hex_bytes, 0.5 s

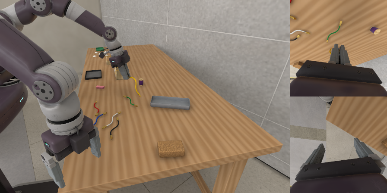R -165 352 286, 0 100 0, 58 0 81, 94. L -97 337 817, 28 96 5, 46 -18 87, 8. Camera 480, 0 49 87, 100 1 0

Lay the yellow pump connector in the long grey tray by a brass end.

8007FF80080080080100040D8BC9A275B6503DBEE7
